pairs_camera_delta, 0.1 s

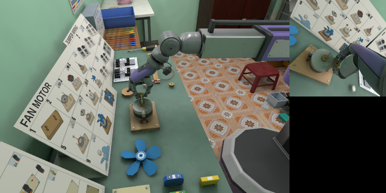R -14 -8 705, 8 76 65, -100 7 4, 17, tips 14 31 121, 24 64 123, 6 64 122, -9 30 74, -17 31 65. Base. Camera 538, -7 -76 -65

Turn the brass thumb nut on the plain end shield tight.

position x=-1 y=+0 z=-1 rotation rx=+2.5 ry=+21.6 rz=+19.2 grip=-15 thumb thumb_x=+2 thumb_y=+13 thumb_z=-5 index index_x=-1 index_y=-10 index_z=-2 middle middle_x=+0 middle_y=-7 middle_z=-3 ring ring_x=+0 ring_y=-1 ring_z=-4 little little_x=+1 little_y=-1 little_z=-4
